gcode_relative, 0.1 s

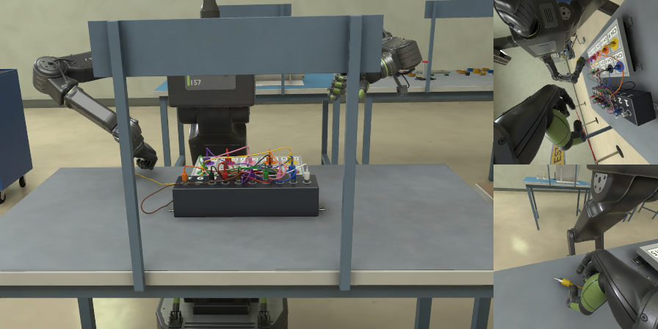R 194 -244 21, -30 -41 -86, -81 59 1, 14, tips 17 27 106, 17 68 107, 6 43 74, -10 40 66, -21 39 60. L 398 371 271, 67 -56 -49, 64 77 0, 13, tips 18 -27 106, 17 -67 108, 6 -43 74, -10 -40 66, -22 -39 59. Base. Camera 1732 176 530, -95 -4 -31, -3 100 -2

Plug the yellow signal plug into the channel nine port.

T1 G91 G1 X-3.7 Y-4.1 Z-6.6 A0.0 B0.0 C0.2 S14.0
T2 G91 G1 X-0.2 Y-0.3 Z0.1 A0.0 B0.0 C0.0 S12.8
